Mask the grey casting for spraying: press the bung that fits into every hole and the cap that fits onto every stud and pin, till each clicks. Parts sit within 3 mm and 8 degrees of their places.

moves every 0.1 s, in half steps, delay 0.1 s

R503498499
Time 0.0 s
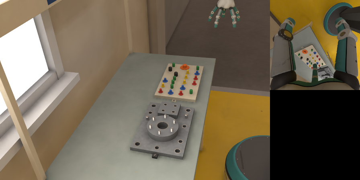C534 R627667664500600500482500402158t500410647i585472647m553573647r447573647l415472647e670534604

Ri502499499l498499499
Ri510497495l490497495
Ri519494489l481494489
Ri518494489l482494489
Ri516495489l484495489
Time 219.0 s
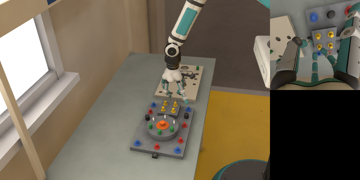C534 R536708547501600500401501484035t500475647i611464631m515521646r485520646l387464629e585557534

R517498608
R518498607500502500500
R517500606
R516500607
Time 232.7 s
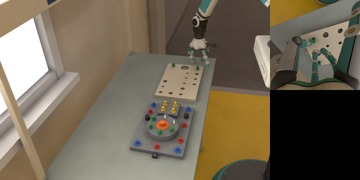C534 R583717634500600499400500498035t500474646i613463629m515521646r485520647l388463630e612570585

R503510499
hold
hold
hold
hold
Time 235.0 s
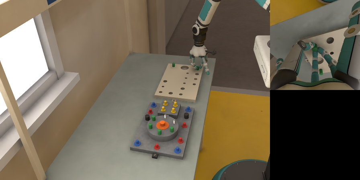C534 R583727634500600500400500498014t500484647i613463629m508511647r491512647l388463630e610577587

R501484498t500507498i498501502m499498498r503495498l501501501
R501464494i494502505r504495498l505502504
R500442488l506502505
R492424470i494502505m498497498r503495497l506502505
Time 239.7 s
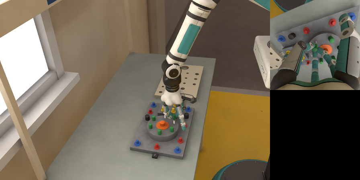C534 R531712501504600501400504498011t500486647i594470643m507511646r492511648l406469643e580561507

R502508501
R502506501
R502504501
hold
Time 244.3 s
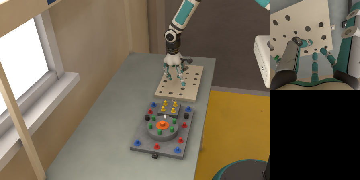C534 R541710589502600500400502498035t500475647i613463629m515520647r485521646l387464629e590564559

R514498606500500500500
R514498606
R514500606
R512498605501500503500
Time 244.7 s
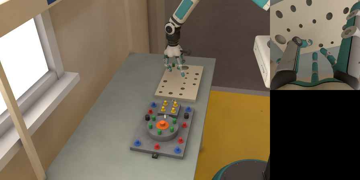C534 R544710613502600500400502497035t500475647i612464630m515520647r485521646l387464629e593571570

R512498605i502499498
R514498606
R512502601
R511508591
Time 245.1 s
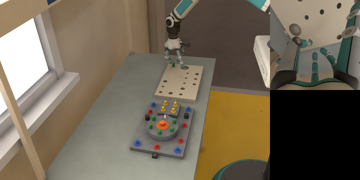C534 R546710636501600499400501497035t500475647i613463629m515520647r485521646l387464629e597582580

R510524565
R506540538502500501500
R503538515
R503524504
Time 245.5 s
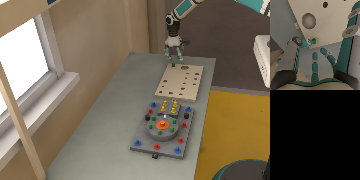C534 R548717649501600499400501497035t500475647i613463629m515520647r485521646l387464629e597593585

R501510498
hold
hold
hold
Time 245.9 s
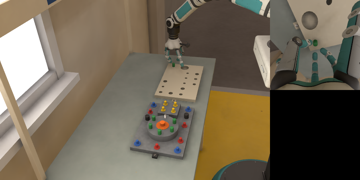C534 R548719650500600500400500497035t500475647i613463629m515520647r485521646l387464629e597594586

hold
hold
R501496494
hold
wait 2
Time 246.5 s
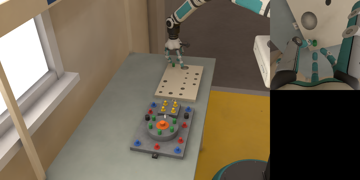C534 R547719649500600500400500497035t500475647i613463629m515520647r485521646l387464629e597594585

R501512498t500503500m498497500r502498500
R501526498t500505500m497496500r503496500
R502530497t500505500m497496500
R501524498t500505500m497495500r503496500
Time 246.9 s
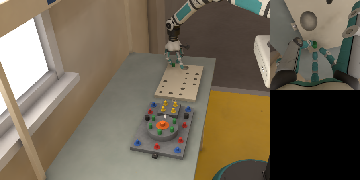C534 R547724649501600500400501497027t500479647i613463629m513517647r487518647l387464629e597598586

R501516498t500505500m497495500r503496500
R501508498t500505500m497495500r503496500
Rt500505500m496495500r503496500
Rt500505500m496495500r503496500
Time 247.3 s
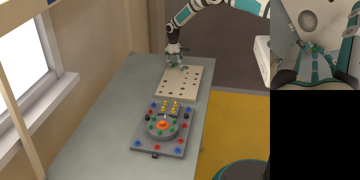C534 R547727649500600500400500497016t500485647i613463629m509512647r490514647l387464629e596600586

Rt500505500m496495499r503496500
Rt500502499i499500500m498498498r501499499
Rt500505496i498501502m497496496r502497497l501500501
R502494497t500506495i495502505m496495496r503496496l505501504
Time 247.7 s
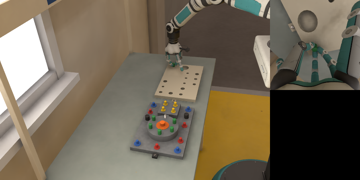C534 R547726649500600500400500497013t500486647i611464631m508511647r491513647l387464630e596600586

R502484497t500507496i495502505l507502506
R501464494i494502505r503496498
R500442488t500506498l506502505
R496426470i496501503l506502505
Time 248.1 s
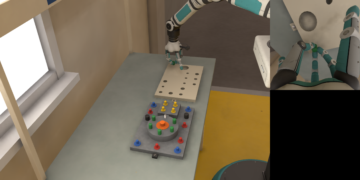C534 R547720648500600500400500497011t500487646i605466636m508510647r491512646l394465635e597593585

R493420448500498500500i497501502l506502504
R488432427
R485450409500498500500i497501502l501501501
R483472399498498499500i496501502l503501502
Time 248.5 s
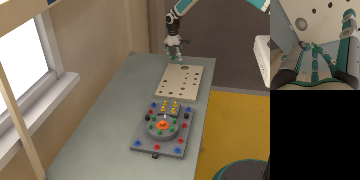C534 R544706633500600501400500496011t500487647i602467639m508510647r491512646l400467639e596576576

R482484396498498499500
R482494396i496501502l501500500
R483496394499498502500i495501503l501500500
R483498394
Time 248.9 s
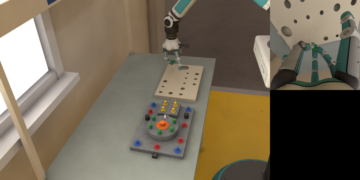C534 R540704611500600501400500495011t500487647i597468641m508510647r491512646l402468641e593566566

R482498396498496499500i497501502l503501502
R482498396l504501502
R482498396
R484498397499498502500
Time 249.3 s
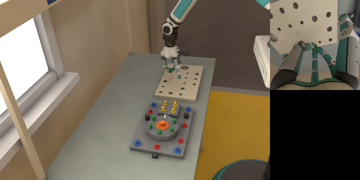C534 R536704588500600500400500493011t500487647i594469643m508510647r491512646l406469643e590561555

R484498397
R482498396500498500500
R482500396498498499500
R482498396498496499500
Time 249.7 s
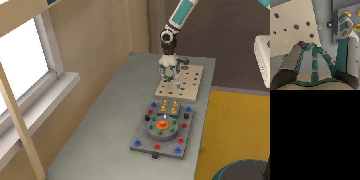C534 R532704565500600501400500492011t500487647i594469643m508510647r491512646l407469643e587558543

R484498397
R484498397499498502500
R484498397
R481498398
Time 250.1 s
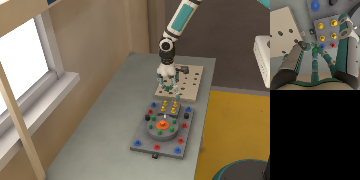C534 R528704542500600501400500490011t500487647i594469643m508510647r491512646l407469643e584557531

R483500399498498499500
R484502402498496499500
R486504410
R489508425499498502500
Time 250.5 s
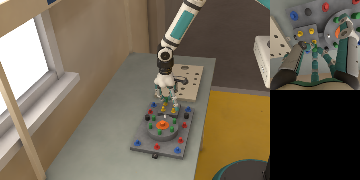C534 R524705520501600501401501488011t500487647i594469643m508510647r491512646l407469643e582558519

R491510442
R493512464497498501500
R499512481
R501508494
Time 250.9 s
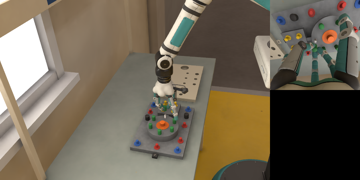C534 R522708511500600500401500487011t500487647i594469643m508510647r491512646l407469643e580561514

hold
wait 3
R503498502
R504498505
R503498506
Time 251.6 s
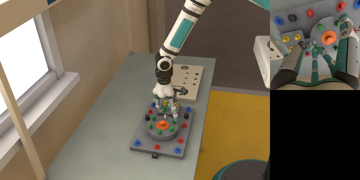C534 R522708511500600500401500487011t500487647i594469643m508510647r491512646l407469643e580561514

hold
Rt500506496m498495498r504497498
hold
hold
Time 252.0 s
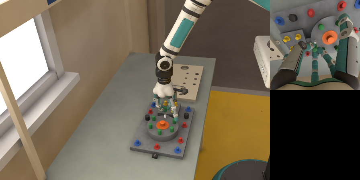C534 R522708511500600500401500487011t500487646i594469643m508510647r492513646l407469643e580561514

R503504499
R503512499m496495497r503496498
R503516499
R502516501
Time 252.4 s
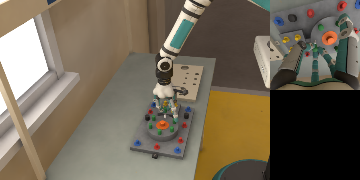C534 R522710511500600500401500487011t500488646i594469643m509510647r492513647l407469643e578563514

R502514501
R502510501
R503506502
R503504502
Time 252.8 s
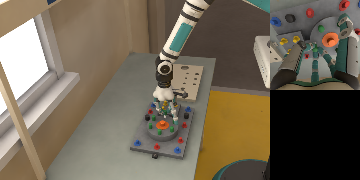C534 R522713511500600500401500487012t500487646i594469643m509511648r492513647l407469643e577564514

R503502502
Rt500505498m495495497r503495497
hold
hold
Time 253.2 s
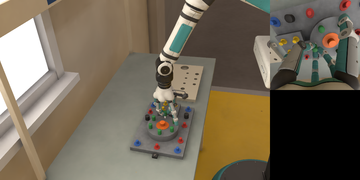C534 R522714511500600500401500487012t500487646i594469643m508511648r492513647l407469643e577565514

R502504501t500508496i501500499m494494496r504494497l499500499
R502510501t500515491i502500499m491489492r507490493l498500499
R502514501t500521486i500500499m487484487r511484488l499500500
R503512502i498501501r512484488l502501501
